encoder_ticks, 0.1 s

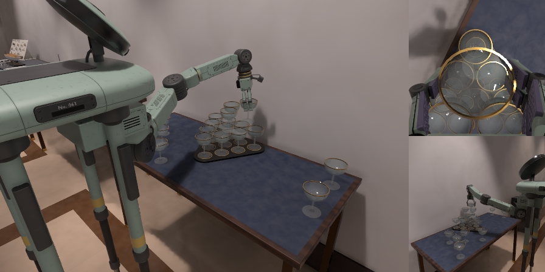R joints -30 108 85 53 72 96 35, 888 -10 252, 9 -15 -98, -87 -49 0, 87. Torso joints 584. Base. Camera -186 -748 714, 64 63 -44, 69 -72 -3
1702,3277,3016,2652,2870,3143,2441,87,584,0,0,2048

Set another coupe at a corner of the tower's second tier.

1695,3275,3017,2656,2872,3141,2443,79,584,0,0,2048
